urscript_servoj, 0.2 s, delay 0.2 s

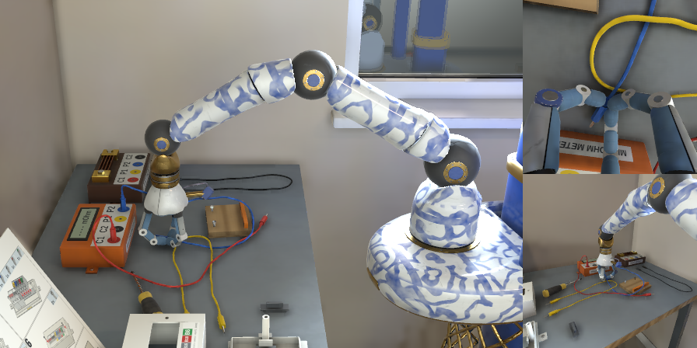R joints 19 53 7 68 -6 59 -72, 627 -154 6, 0 0 -100, 48 87 0, 4, tips 0 -15 132, 4 3 131, -8 7 130. Torso joints 455. Base. Camera 757 1198 833, -22 -87 -44, -97 24 1
servoj([0.3287, 0.9214, 0.1187, 1.1871, -0.1134, 1.0349, -1.2640])
rq_move(248)
set_thumb([0.000, -0.015, 0.132])
set_index([0.004, 0.003, 0.131])
set_middle([-0.008, 0.007, 0.130])
set_torso([0.455])
set_base([0.000, 0.000, 0.0000])

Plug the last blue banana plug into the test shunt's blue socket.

servoj([0.3296, 0.8997, 0.1213, 1.1782, -0.1120, 1.0659, -1.2660])
rq_move(255)
set_thumb([0.000, -0.009, 0.129])
set_index([0.000, 0.000, 0.127])
set_middle([-0.005, 0.003, 0.128])
set_base([0.000, 0.000, 0.0002])
